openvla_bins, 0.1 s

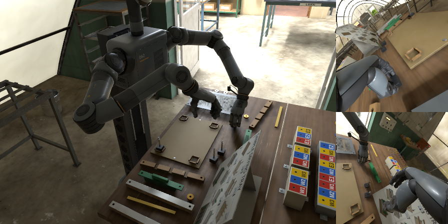R 146 6 991, 6 82 57, 99 -13 9, 52, tips 17 12 124, 27 81 125, 6 82 124, -16 82 121. L 375 59 1388, 6 82 57, 45 -53 72, 26, tips 16 -26 123, 25 -68 125, 6 -69 125, -14 -61 121. Base. Camera 893, -6 -82 -57

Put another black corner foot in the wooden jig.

136 135 140 127 116 119 144 128 128 128 128 128 128 128 128 128 128 128 128 117 123 125 128 128 128 29 128 128 128 128 128 128 128 128 128 128 128 128 128 128 128
